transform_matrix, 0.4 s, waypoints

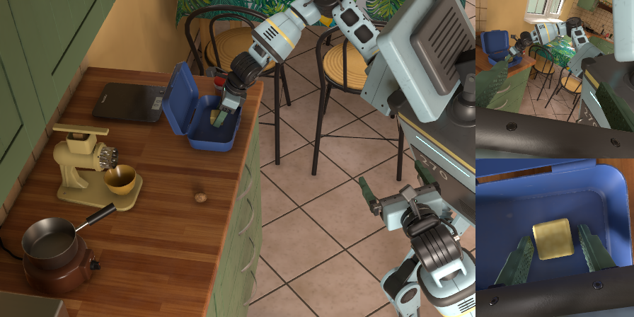R 366 -679 24, 35 -28 -90, -64 -77 -1, 56. L 406 70 408, -35 -93 -7, -93 34 11, 110. Camera 1207 772 1484, -38 -61 -70, -82 56 -4
right matrix: 0.691 -0.635 0.345 0.366 -0.572 -0.772 -0.277 -0.679 0.443 -0.006 -0.897 0.024; gripper: 0.056
left matrix: 0.081 -0.933 -0.351 0.406 -0.105 0.342 -0.934 0.070 0.991 0.113 -0.070 0.408; gripper: 0.110

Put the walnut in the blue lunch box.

right matrix: 0.698 -0.625 0.348 0.366 -0.563 -0.780 -0.272 -0.679 0.442 -0.006 -0.897 0.036; gripper: 0.057
